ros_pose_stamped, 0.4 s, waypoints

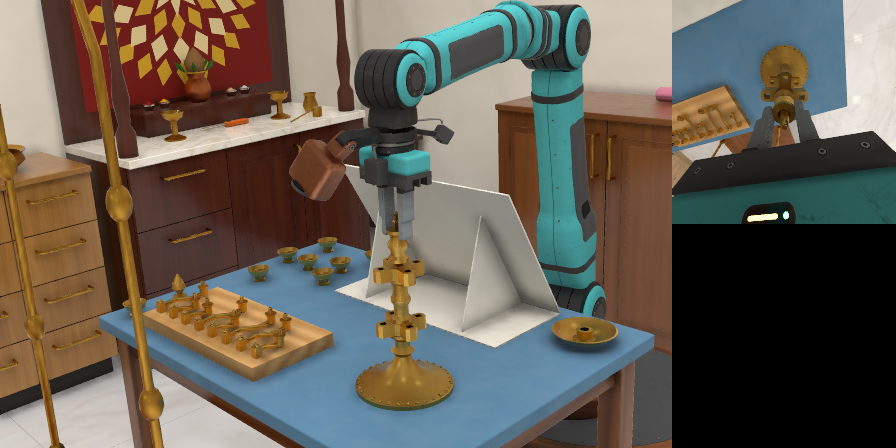R 581 357 263, 0 0 -100, -33 94 0, 29. Base. Camera 1002 1486 642, -27 -92 -29, -95 30 -7
pose: {position: {x: 0.5809, y: 0.3571, z: 0.2632}, orientation: {x: -0.167, y: 0.986, z: -0.001, w: 0.001}}
gripper: {position: 0.0287}
base: {forward: 0.0000, left: 0.0000, turn_left: 0.000}

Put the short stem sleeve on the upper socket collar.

pose: {position: {x: 0.5809, y: 0.3574, z: 0.2529}, orientation: {x: -0.167, y: 0.986, z: -0.001, w: 0.001}}
gripper: {position: 0.0000}
base: {forward: -0.0001, left: 0.0000, turn_left: 0.000}
